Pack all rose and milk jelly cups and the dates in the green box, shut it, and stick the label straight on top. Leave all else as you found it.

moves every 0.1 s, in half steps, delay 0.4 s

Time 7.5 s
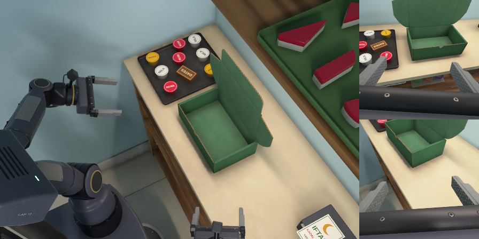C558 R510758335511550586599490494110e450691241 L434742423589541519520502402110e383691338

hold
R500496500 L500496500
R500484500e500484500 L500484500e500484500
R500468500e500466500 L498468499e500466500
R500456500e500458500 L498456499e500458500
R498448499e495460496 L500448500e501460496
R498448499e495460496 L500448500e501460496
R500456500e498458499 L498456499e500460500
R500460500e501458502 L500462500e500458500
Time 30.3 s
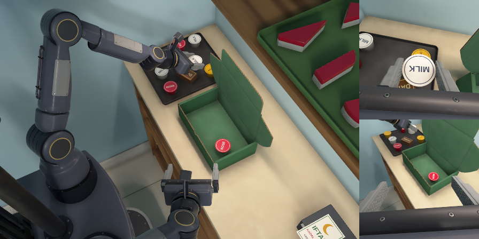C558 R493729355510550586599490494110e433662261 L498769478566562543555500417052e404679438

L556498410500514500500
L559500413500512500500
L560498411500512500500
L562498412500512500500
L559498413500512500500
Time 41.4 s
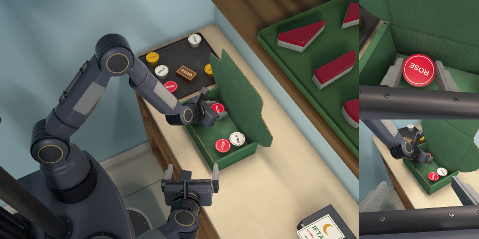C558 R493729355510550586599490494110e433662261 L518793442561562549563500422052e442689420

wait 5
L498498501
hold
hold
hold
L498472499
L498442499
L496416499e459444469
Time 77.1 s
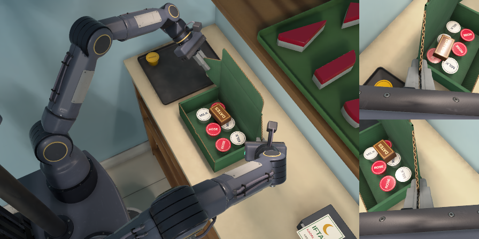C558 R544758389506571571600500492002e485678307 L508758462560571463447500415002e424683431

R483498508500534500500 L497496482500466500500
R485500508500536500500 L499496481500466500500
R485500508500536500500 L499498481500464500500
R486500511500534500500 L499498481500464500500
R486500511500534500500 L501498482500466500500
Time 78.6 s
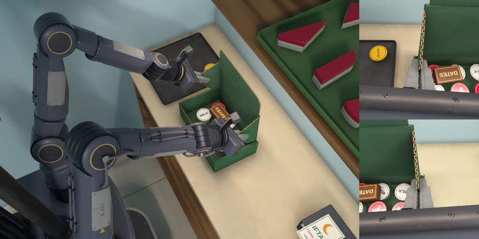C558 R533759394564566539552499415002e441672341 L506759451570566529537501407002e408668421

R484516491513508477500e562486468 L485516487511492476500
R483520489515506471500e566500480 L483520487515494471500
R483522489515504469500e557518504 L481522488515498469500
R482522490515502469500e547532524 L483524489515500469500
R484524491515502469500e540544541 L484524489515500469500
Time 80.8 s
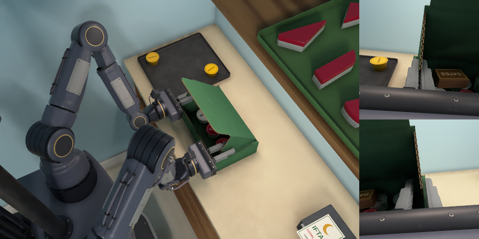C558 R524771391590504544544501410020e469692350 L497772445589503546546499411002e414709456

R438448484471492493540
R461436499469490493540
R480432511469490493532
R490426518467490492500
R492424519467490492500
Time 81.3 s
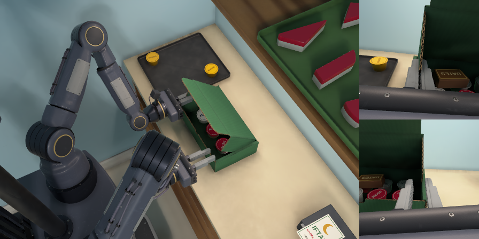C558 R506767383588508547548486413020e472687343 L497772445589503546546499411002e414709456

R494426519469492493500
R494426519469492493500
R494424519467490492500
R494426519467490492500
R495436524467490492500
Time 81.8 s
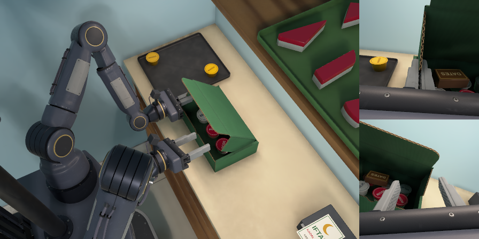C558 R500748386584517551553457427066e460668323 L497772445589503546546499411002e414709456

R495448530467490492500
R497462537467490492500
R497474545467490492500
R497486551467490492500
R497492553467490492500
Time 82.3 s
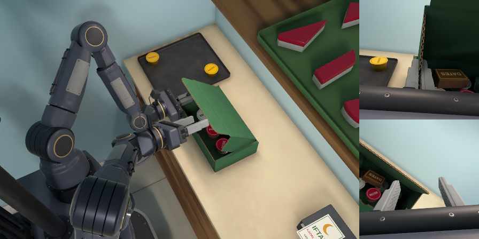C558 R498729393581527551555434448066e452660305 L497772445589503546546499411002e414709456

R498496556467490492500
R498496556467490492500
R499496554467490492500
R499496554469490493500
R502504551469490493500
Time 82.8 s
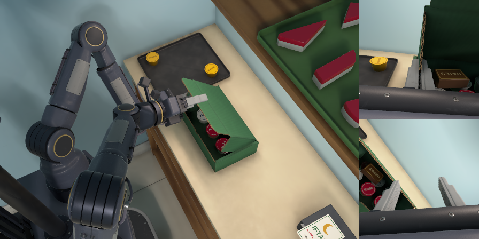C558 R498723406579538548553419476066e451661310 L497772445589503546546499411002e414709456

R504514549469490493500
R505522539475492493500
R503528526483494495500
R487534502490496497500
R469544485
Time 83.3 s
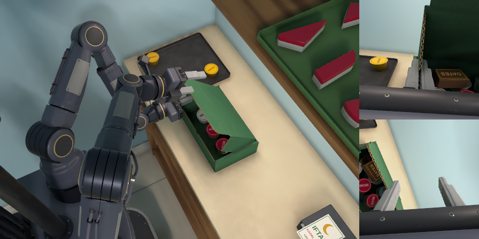C558 R498723422578547542549413507066e452665324 L497772445589503546546499411002e414709456

R468550480499500502500e483500509
R477556485499500504500
R492562493496500507500
R506566500494500513500
R519560508492500521500
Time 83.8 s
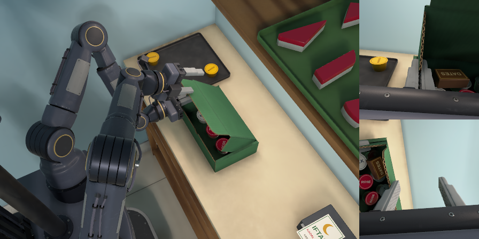C558 R496731427578550539545413523066e452670332 L497772445589503546546499411002e414709456

R526552510489500524496 L499498498
R528542510486500527500
R524536509485500531489 L499498498
R524528509485500531500
R524524509487500530492
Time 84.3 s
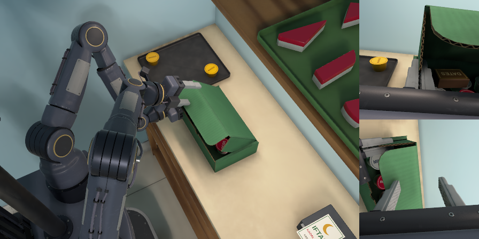C558 R495747426572559536552419526066e454673337 L497772445589503546546499411002e414709456

R521522506488500526500
R519516506489500522492
R517512505493500517500
R517510505496500513485
R516506503
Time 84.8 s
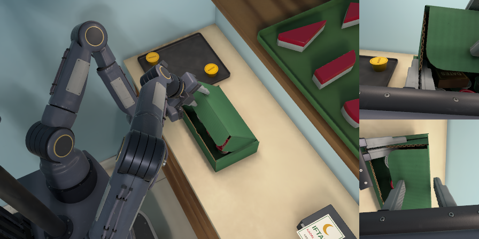C558 R501756429553581526572441537047e467681340 L497772445589504546546499411002e414708456

R509512498
R507512498498502499500
R505510497
hold
hold
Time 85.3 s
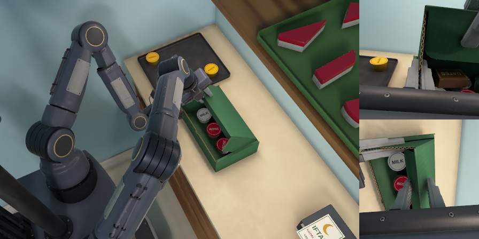C558 R504758431540589521579454540026e473687343 L497772445589503546546499411002e414709456

L497498497499500502518
hold
hold
hold
hold
hold
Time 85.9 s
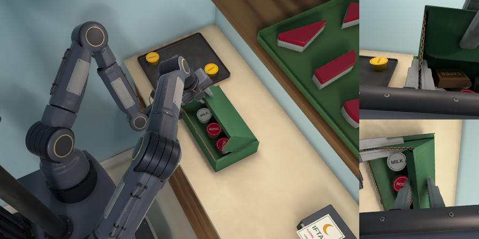C558 R505759431541589520579454540026e473688343 L497772445589503546546499411002e414709456

L490498491
L468496480
R503504497 L445494475500502500500
L424492473499504502500
L431490500498506506500
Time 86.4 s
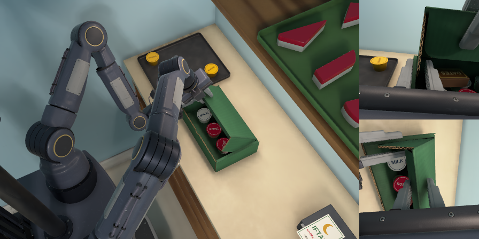C558 R505759431541589520579454540025e473688343 L497772445589504546546499411020e414709456

L459490546496512513500e421422479
R501506496503500497500 L480490573496518520508e414400458
R497512495505500491500 L493488571495520524500e425410451
R492520491510500482500 L502484555495520525500e437430452
R487530488514502473500 L511480539495522525500e447450461
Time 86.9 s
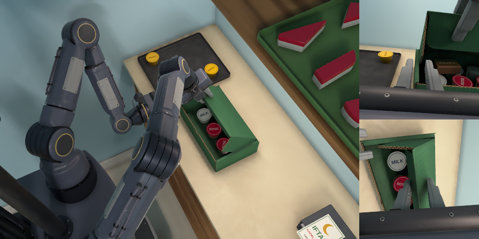C558 R505759431541589520579454540025e473688343 L483770441590506544544499410020e406705457

R485534487515502471500 L518482524495520524500e455472476
R488530490514500473500 L518486516496518522500e456494493
R490528491514500475500 L520488510496516522500e440522513
R490530491512500474500 L520486510496516522500e425554536
R490532491512500474500 L520482510494518521500
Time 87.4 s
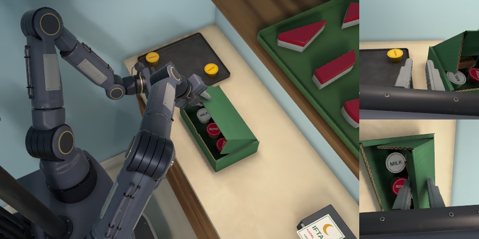C558 R503763430552581526573442536025e468684343 L482767458593527525526502403028e387684446

R492524491506500487507 L517478513497516518500
R492514491495500509500 L513480512497514516500
R492506491488500528516 L510486503497510510500
R492502491484500533500 L503494497499504504500
R490500491483500535511
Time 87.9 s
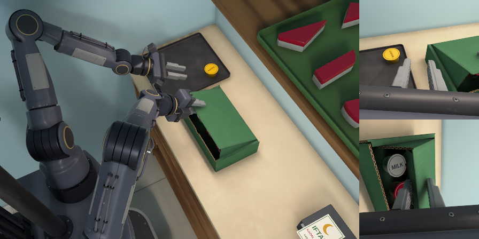C558 R500770429570562535555422528026e456683349 L487763462588546509510501400028e370693451

R486502490481500536500
R488502492481500536510
R484502491483500537500
R486506492487500530504
R486516490490500518500
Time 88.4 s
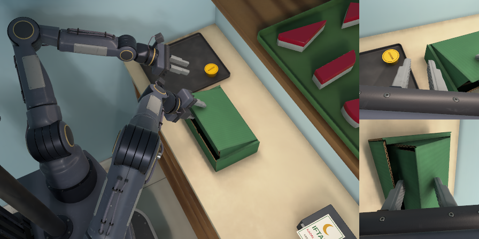C558 R497773427555578528570438535054e464683345 L489761465585553503503500400028e365705457

R490524493495500509500
R492532493
R493532494e497510512
R493530494e496508513
R495520494
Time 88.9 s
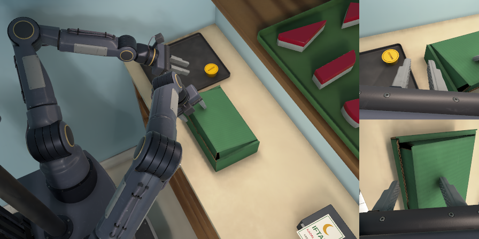C558 R494774426532593516583464542069e474689343 L489761464585553502503500400028e365705457

R497510495
hold
hold
R506476487501500498500
R514452473501500496460
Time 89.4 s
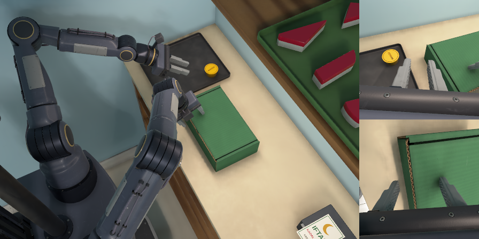C558 R493782425531594516584465542069e474691346 L489761464585553502503500400028e365705457

R526436454505500491460
R538438434506500485460
R547458420509502484500
R551482413509502484470
R554496410507500483500
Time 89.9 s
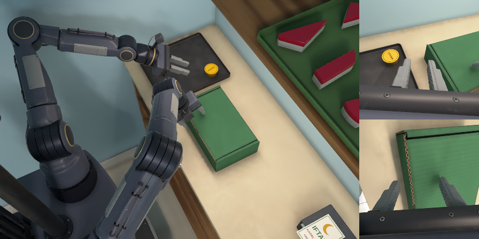C558 R494778423532593516583464542068e474688342 L489761464585553502503500400028e365705457

R554498410508500481500e486466442
R552498409510500482500e481468446
R553498407510500482500
R555500408510500482500
R555500408508500481500
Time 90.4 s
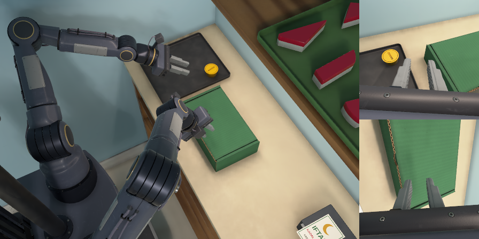C558 R507769402546586523577449539024e473674323 L489761464585553502503500400028e365705457

R552500409507500483500
R555500406510500482500
R553498407510500482500
R552498409510500482500
R554498410510500482500
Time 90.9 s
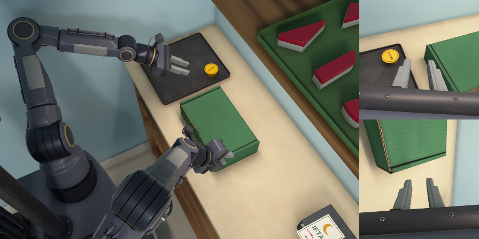C558 R521769377559575530567434534024e469668309 L489761464585553502503500400028e365705457

R553498412510500482500
R552498409508500481500
R553498407508500481500
R552496409510500482500
R552496409510500482500
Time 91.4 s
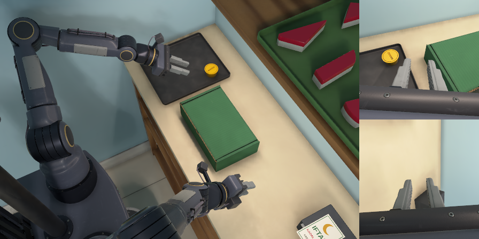C558 R536769352570562536555421527024e475669291 L489761464585553502503500400028e365705457

R552498409508500481500
R548500414508498481500
R541498427506498485500
R527498445505500489500
R512498472
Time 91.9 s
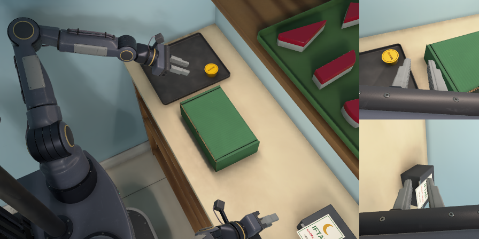C558 R550769328579546540541411520024e479674273 L489761464585553502503500400028e365705457

R503498490
hold
hold
R508512502505500491500
R517526505510500482500
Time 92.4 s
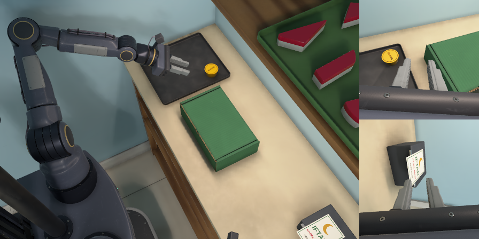C558 R560769311584535542531406515024e481680262 L489761464585553502503500400028e365705457

R524538505513500477500
R529542509515500471500
R535538515514500473500
R540528518511500478500
R542514521506500485500
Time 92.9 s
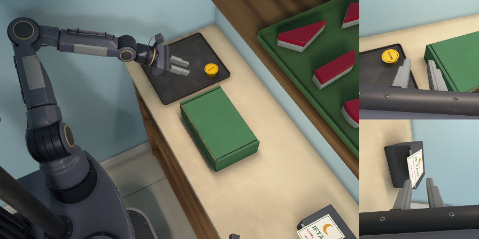C558 R562772312586525543523403511024e486685262 L489761464585553502503500400028e365705457

R538504520
R521498513501500498500
L498498499
R499498498
R499498498500500500476
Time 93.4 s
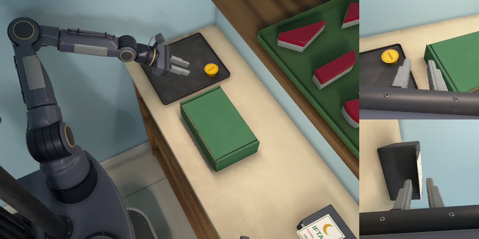C558 R573780317589504545503400502024e501707261 L489761464585553502503500400028e365705457

R499500498
hold
hold
hold
hold
hold
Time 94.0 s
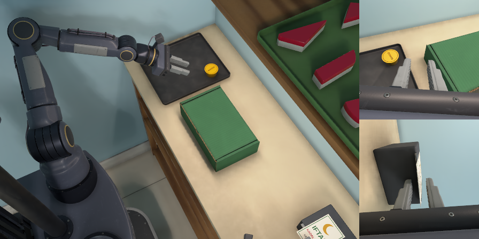C558 R575780318589504545503400502016e502708262 L489760464585553502503500400028e365705457

hold
R493476496
R485448495
R470424504
R461418520
R450442548
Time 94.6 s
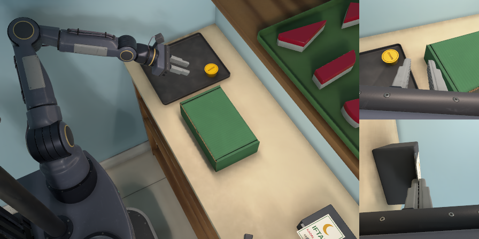C558 R575780318589503545503400502000e502708262 L489761464585553502503500400028e365705457

R443474573
R441492585
R441498587499500502500
R438500588
R439500586
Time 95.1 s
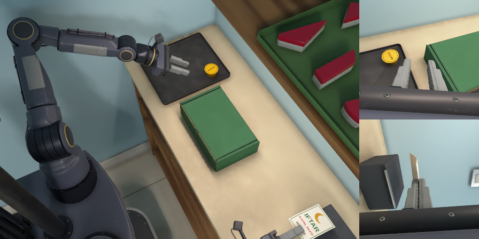C558 R565763325589504545503400502000e494693263 L489760464585553503503500400028e365705457

R441502585e525516570
R441500587
R441500587
R439500586
R441500587499500502500
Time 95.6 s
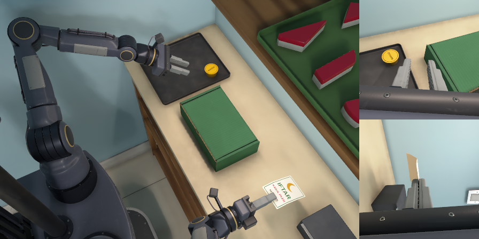C558 R549763348589505545504400502000e499695277 L489761464585553503503500400028e365705457

R441500587 L502498494500502500500e508494500
R441500585 L517502478501506504500e532476497
R441500585 L537506459502510509500e561462493
R441500587 L558508438502514513500e587452488
R441498585 L568508424503516518500e603452483
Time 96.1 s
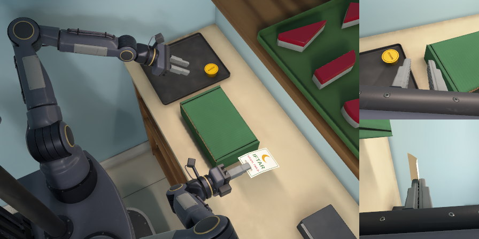C558 R533763373589506545505400503000e504700298 L489761464585553502503500400028e365705457

R439498586499500502500 L572508419503516520500e611456477
R440500584 L570512420503516520500e609466472
R440502584 L571510421501518517500e610474468
R447510574 L569512422501518517500e604482464
R462528551499500502500 L560522426502514513500e596490464
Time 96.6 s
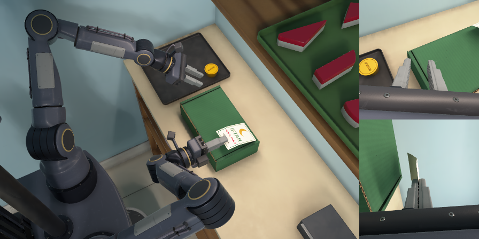C558 R518764396589506545505400503000e502708322 L503763450578562494491501400028e382695454

R480546525499498504500 L547532433503510509500e582496464
R491546508498498508500 L532536447501506504500e563500471
R494538498495500511500 L519532464e546502478
R495520496 L508520481e524502488
L500506492e509504497
